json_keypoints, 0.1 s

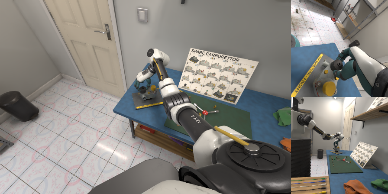R 581 -267 122, 1 5 -100, 20 98 5, 35, tips 16 20 124, 24 71 126, 7 70 125, -10 40 66, -21 39 59. Base. Head -26 49. Camera 70 -38 694, 58 -28 -76, -43 -90 0
{"arm": {"points": [579.7, -272.5, 242.4, 575.6, -293.9, 121.1, 586.5, -239.8, 123.8], "thumb": [15.5, 19.9, 124.3], "index": [24.1, 70.5, 125.6], "middle": [6.6, 69.9, 125.4], "ring": [-9.8, 40.4, 65.8], "little": [-21.5, 38.8, 59.3]}, "base": [0.0, 0.0, 0.000], "head": [-0.448, 0.851]}

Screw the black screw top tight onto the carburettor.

{"arm": {"points": [579.8, -273.6, 243.1, 579.5, -287.2, 122.2, 581.1, -247.8, 124.2], "thumb": [15.4, 30.5, 122.5], "index": [23.1, 66.7, 125.0], "middle": [6.6, 66.8, 124.5], "ring": [-9.8, 40.4, 63.3], "little": [-21.0, 39.3, 56.9]}, "base": [0.0, -0.1, 0.000], "head": [-0.446, 0.851]}
